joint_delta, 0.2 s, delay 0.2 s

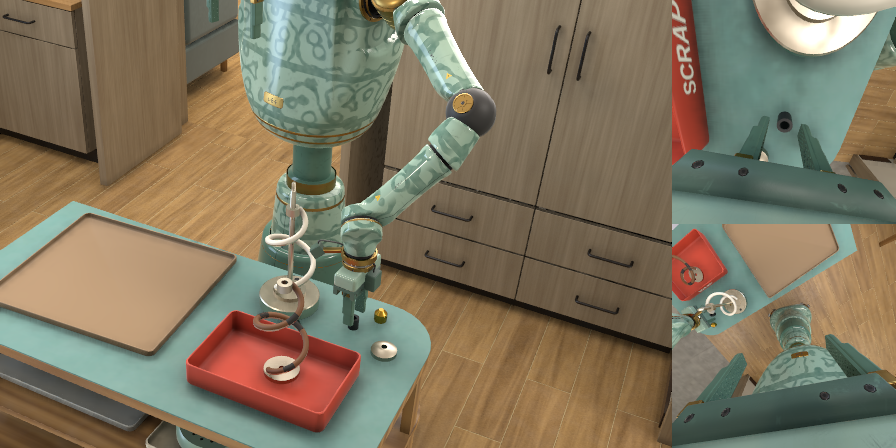R joints 123 10 -90 108 -91 103 -115, 285 24 518, 0 0 -100, 0 -100 0, 110. L joints 46 63 -92 86 81 -55 -30, 331 421 39, 0 1 -100, -98 -20 0, 41. Torso joints 511. Base. Camera 1405 1222 1108, -66 -53 -54, -66 75 6

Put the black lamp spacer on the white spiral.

L480469499452492530481500 B500500500
